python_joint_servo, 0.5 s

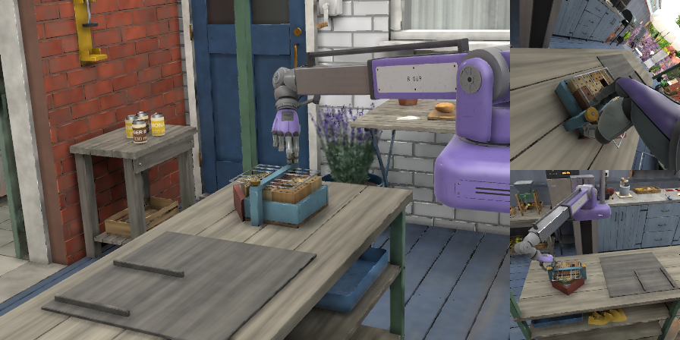R joints 34 83 306 22 -112 -142, 645 -338 126, 1 0 -100, -35 94 0, 34, tips 15 23 122, 24 72 123, 6 72 122, -9 31 78, -18 32 70. Torso joints 710. Base. Camera -116 1520 674, 41 -87 -28, -91 -42 -5
arm.servo_j([0.595, 1.440, 0.306, 0.391, -1.955, -2.476])
arm.gripper.move(0.034)
arm.move_thumb(0.015, 0.023, 0.122)
arm.move_index(0.024, 0.072, 0.123)
arm.move_middle(0.006, 0.072, 0.122)
arm.move_ring(-0.009, 0.031, 0.078)
arm.move_little(-0.018, 0.032, 0.070)
torso.move(0.710)
base.move(0.000, 0.000, 0.000)

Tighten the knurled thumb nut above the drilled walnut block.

arm.servo_j([0.592, 1.440, 0.308, 0.382, -1.966, -2.484])
arm.gripper.move(0.024)
arm.move_thumb(0.015, 0.029, 0.122)
arm.move_index(0.024, 0.068, 0.123)
arm.move_middle(0.006, 0.068, 0.122)
arm.move_ring(-0.009, 0.031, 0.077)
arm.move_little(-0.018, 0.033, 0.070)
